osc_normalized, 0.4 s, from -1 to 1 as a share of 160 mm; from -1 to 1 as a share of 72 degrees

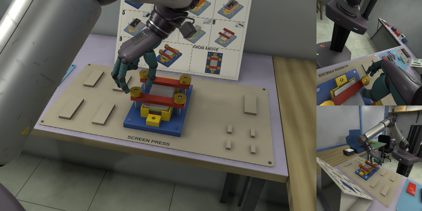R 514 128 92, 1 0 -100, -88 47 -1, 43, tips 15 18 124, 24 76 126, 6 76 126, -10 41 66, -22 39 59. Camera 105 -317 503, 58 53 -62, 68 -73 2

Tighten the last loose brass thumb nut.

[-0.002, 0.000, -0.045, -0.001, 0.001, 0.008, 0.11, 0.000, 0.000, 0.000, 0.000, 0.000, 0.000, 0.000, 0.000, 0.000, 0.000, 0.000, 0.000, 0.000, 0.000, 0.000]
